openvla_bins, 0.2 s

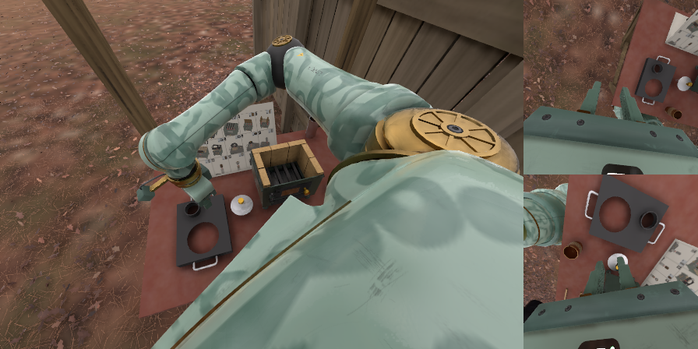R -161 72 482, 2 57 82, -76 -53 38, 24. L -518 108 280, -11 28 95, 94 -28 19, 36. Base. Head -49 54. Camera 716, 0 -58 -81

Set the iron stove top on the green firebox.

128 128 128 128 128 128 55 128 128 128 128 128 128 83 129 133 136 128 128
